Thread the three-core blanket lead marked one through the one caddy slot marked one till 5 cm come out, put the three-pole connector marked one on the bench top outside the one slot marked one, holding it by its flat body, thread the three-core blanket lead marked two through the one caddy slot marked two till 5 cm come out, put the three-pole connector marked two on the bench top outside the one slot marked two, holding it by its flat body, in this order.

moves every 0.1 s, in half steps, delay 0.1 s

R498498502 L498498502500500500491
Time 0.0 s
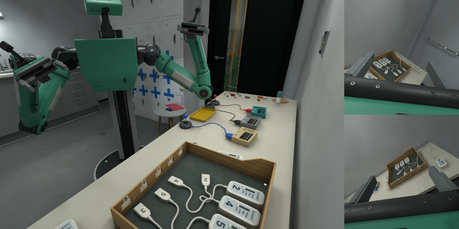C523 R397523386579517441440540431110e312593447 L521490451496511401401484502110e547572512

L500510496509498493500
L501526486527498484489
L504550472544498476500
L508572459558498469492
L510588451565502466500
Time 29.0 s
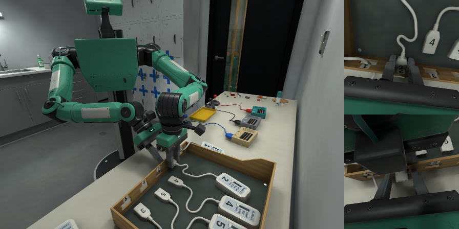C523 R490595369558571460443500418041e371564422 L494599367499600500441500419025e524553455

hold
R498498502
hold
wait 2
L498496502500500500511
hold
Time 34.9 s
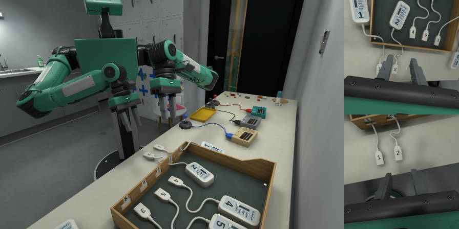C523 R459575391528592473440495420040e355554414 L492561379506593465441475423036e540545467

done
